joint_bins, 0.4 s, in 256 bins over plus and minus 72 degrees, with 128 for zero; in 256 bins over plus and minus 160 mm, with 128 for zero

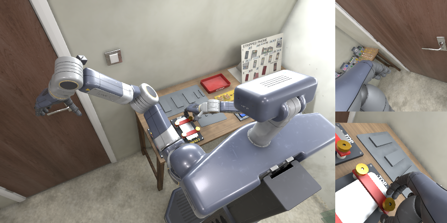R joints 49 55 -102 106 27 -63 48, 460 -85 912, 0 -1 -100, 94 35 -1, 39, tips 14 20 124, 24 74 125, 6 73 125, -10 40 66, -21 39 59. L joints 10 107 44 73 -73 -107 -26, 423 527 1367, 0 0 -100, -59 -80 0, 96, tips 15 12 123, 21 -106 124, 4 -106 125, -13 -107 122, -28 -104 102. Torso joints 658. Base. Camera -95 392 1919, 53 -29 -80, -44 -90 4

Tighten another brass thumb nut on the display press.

127 155 118 112 204 167 39 103 128 128 128 128 128 128 128 128 128 128 128 128 128 128 128 128 128 128 128 128 128 128 255 128 128 128 128 128 128 128 128 128 128 128 128 128 128 128 128 128 128 128
